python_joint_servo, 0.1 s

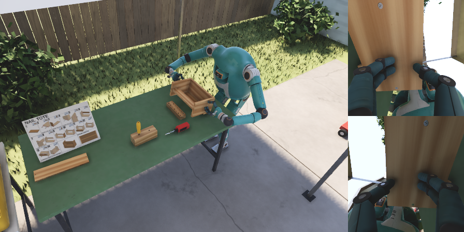R joints 30 57 -12 96 145 -69 76, 441 -180 132, 2 100 -1, 26 -2 -97, 48, tips 0 -33 145, 12 33 147, -12 32 146. L joints 29 57 -10 96 144 -70 77, 436 187 135, 1 -100 -1, -26 -2 97, 37, tips 0 23 143, 12 -31 146, -12 -30 146. Torso joints 422. Base. Camera 1527 1215 1359, -43 -59 -68, -83 55 5
right.servo_j([0.527, 0.988, -0.213, 1.669, 2.526, -1.201, 1.328])
right.gripper.move(0.048)
right.move_thumb(0.000, -0.033, 0.145)
right.move_index(0.012, 0.033, 0.147)
right.move_middle(-0.012, 0.032, 0.146)
left.servo_j([0.508, 0.989, -0.177, 1.674, 2.519, -1.229, 1.339])
left.gripper.move(0.037)
left.move_thumb(0.000, 0.023, 0.143)
left.move_index(0.012, -0.031, 0.146)
left.move_middle(-0.012, -0.030, 0.146)
torso.move(0.422)
base.move(0.000, 0.000, 0.000)

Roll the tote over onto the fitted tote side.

right.servo_j([0.542, 0.959, -0.238, 1.670, 2.505, -1.180, 1.476])
right.gripper.move(0.057)
right.move_thumb(0.000, -0.042, 0.147)
right.move_index(0.012, 0.031, 0.147)
right.move_middle(-0.012, 0.033, 0.147)
left.servo_j([0.537, 0.978, -0.230, 1.663, 2.533, -1.218, 1.463])
left.gripper.move(0.042)
left.move_thumb(0.000, 0.030, 0.146)
left.move_index(0.012, -0.029, 0.146)
left.move_middle(-0.012, -0.029, 0.146)
